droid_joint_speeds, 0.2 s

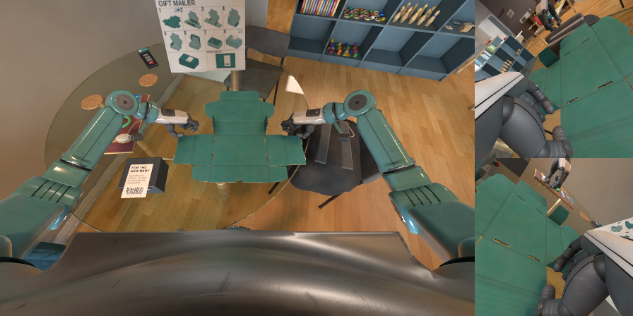R joints 35 35 -22 90 76 -73 -52, 511 -210 73, 5 14 -99, 36 92 15, 14, tips 17 27 106, 17 67 108, 6 43 74. L joints 38 36 -29 90 78 -69 -50, 513 190 72, 5 -14 -99, -34 93 -14, 13, tips 18 -27 106, 17 -67 107, 6 -43 74. Torso joints 279. Base. Head 0 62. Camera 143 0 564, 47 0 -88, 0 -100 0

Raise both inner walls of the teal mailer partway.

[-0.02, 0.06, 0.11, -0.70, 0.26, 0.04, -0.81, 0.86, 0.000, 0.000, 0.000, 0.000, 0.000, 0.000, 0.000, 0.000, 0.000, -0.05, 0.05, 0.11, -0.68, 0.29, 0.01, -0.81, 0.87, 0.000, 0.000, 0.000, 0.000, 0.000, 0.000, 0.000, 0.000, 0.000, 0.000, 0.000, 0.000, 0.00, 0.00, 0.00]
